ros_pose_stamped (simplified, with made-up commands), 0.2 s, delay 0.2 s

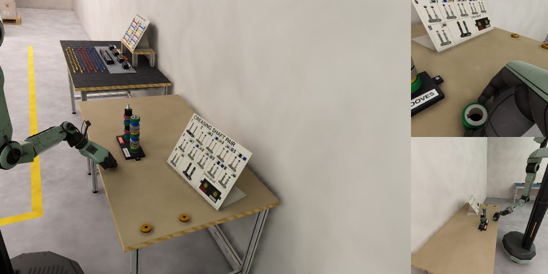R 406 295 22, 37 37 -85, 70 -71 0, 33, tips 19 20 149, 19 92 150, 8 52 89, -13 48 80. Base. Camera 499 -971 947, 25 82 -51, 97 -22 13
pose: {position: {x: 0.4057, y: 0.2946, z: 0.0218}, orientation: {x: -0.890, y: -0.367, z: -0.250, w: 0.104}}
gripper: {position: 0.0332}
thumb: {thumb_x: 0.0193, thumb_y: 0.0196, thumb_z: 0.1488}
index: {index_x: 0.0193, index_y: 0.0917, index_z: 0.1501}
middle: {middle_x: 0.0079, middle_y: 0.0521, middle_z: 0.0891}
ring: {ring_x: -0.0134, ring_y: 0.0483, ring_z: 0.0797}
base: {forward: 0.0000, left: 0.0000, turn_left: 0.000}

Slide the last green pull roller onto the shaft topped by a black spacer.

pose: {position: {x: 0.4063, y: 0.2947, z: 0.0200}, orientation: {x: -0.890, y: -0.367, z: -0.250, w: 0.104}}
gripper: {position: 0.0130}
thumb: {thumb_x: 0.0200, thumb_y: 0.0309, thumb_z: 0.1474}
index: {index_x: 0.0209, index_y: 0.0785, index_z: 0.1484}
middle: {middle_x: 0.0079, middle_y: 0.0521, middle_z: 0.0876}
ring: {ring_x: -0.0134, ring_y: 0.0482, ring_z: 0.0791}
base: {forward: 0.0002, left: 0.0000, turn_left: 0.000}
